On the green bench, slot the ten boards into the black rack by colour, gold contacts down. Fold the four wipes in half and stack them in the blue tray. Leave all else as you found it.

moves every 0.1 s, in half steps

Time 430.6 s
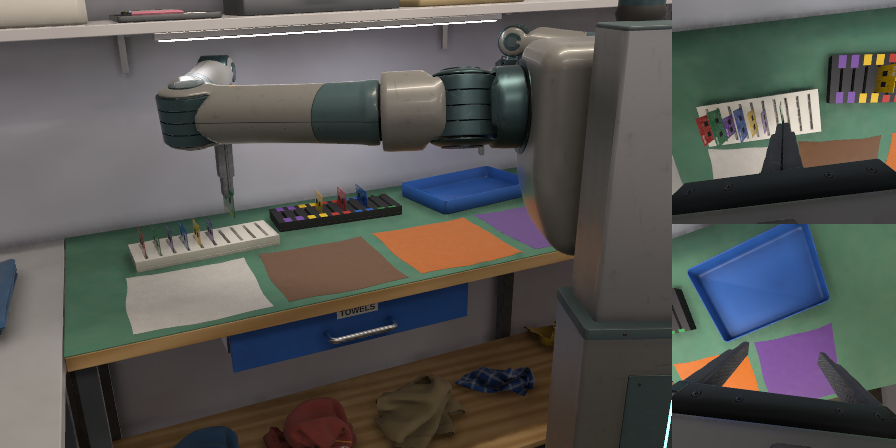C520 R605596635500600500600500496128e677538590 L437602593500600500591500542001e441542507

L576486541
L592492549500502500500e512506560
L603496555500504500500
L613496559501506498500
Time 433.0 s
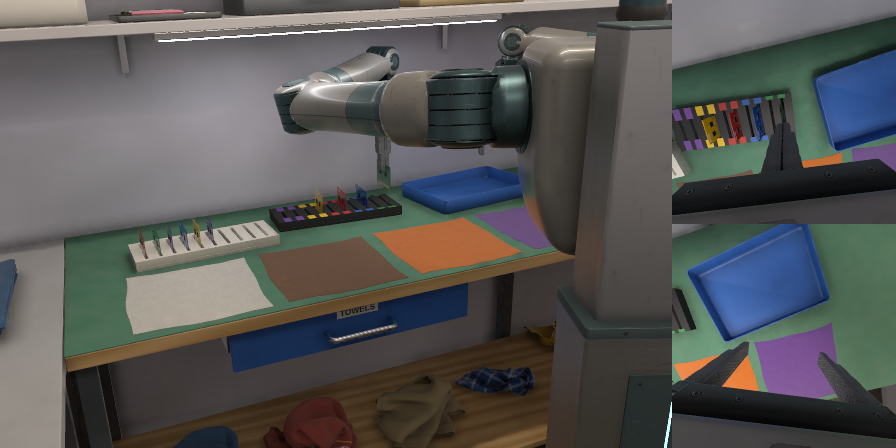C520 R605596635500600500600500496128e676538590 L527606644500600500595500531001e482551573

L506548499e510518507
L504536498
L502526497
hold
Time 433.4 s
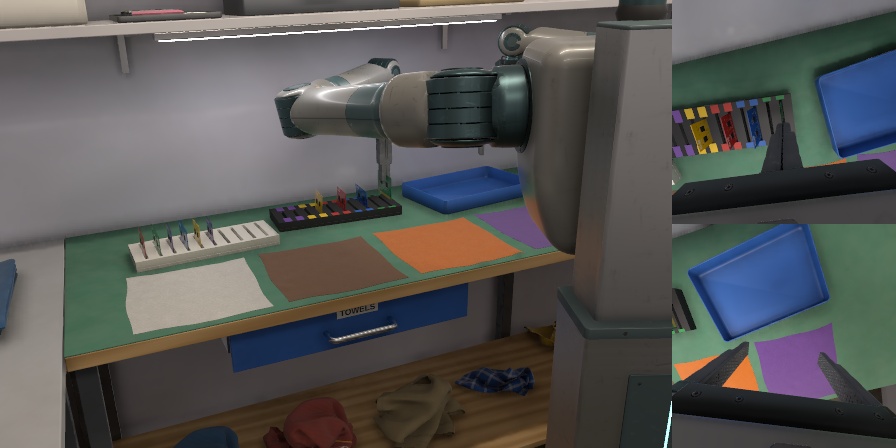C520 R605596635500600500600500496128e676538590 L528613645500600500595499531001e482553572

L501506498
hold
hold
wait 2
L501500496
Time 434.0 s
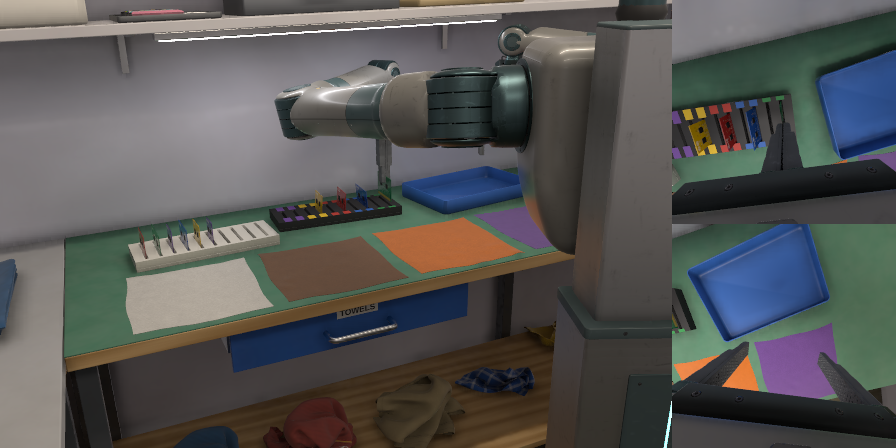C520 R605596635500600500600500496128e677538590 L528614645501600500595499531001e482554572

L501506496499500502500
L501510496
L502512497
L501512498
